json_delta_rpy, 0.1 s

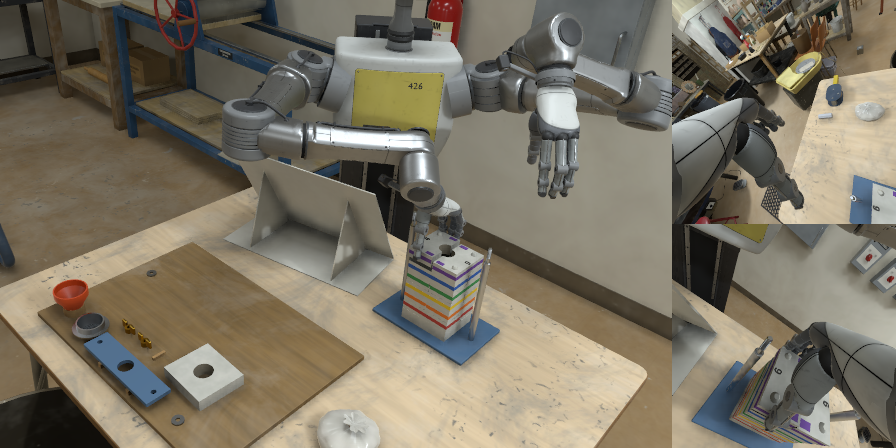R 455 66 201, -2 -1 -100, -71 71 1, 101, tips 9 -9 133, 25 110 136, 7 107 136, -11 108 132. L 621 195 463, 0 0 -100, -100 0 0, 104, tips 9 10 133, 25 -112 135, 6 -113 135, -11 -113 131. Base. Camera 1613 -204 953, -85 4 -52, 2 100 6

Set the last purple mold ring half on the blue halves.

{"right": {"position": {"x": 0.4, "y": 0.1, "z": -3.3}, "grip": 0.83}}
